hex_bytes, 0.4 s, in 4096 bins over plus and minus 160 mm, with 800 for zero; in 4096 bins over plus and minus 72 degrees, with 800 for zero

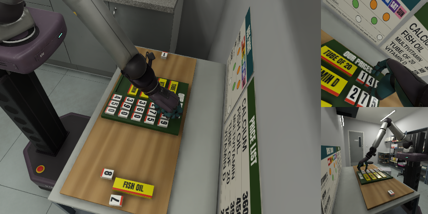R 65 627 458, 0 100 0, 97 0 -23, 39, tips 15 20 124, 24 73 125, 6 74 125, -10 41 60, -22 40 54. Base. Camera 682, 6 79 61, 100 -7 0

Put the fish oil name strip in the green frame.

6717D07868017FE91383980C7C57FF80082E8008008328018017F184D80F7FD83A800800800
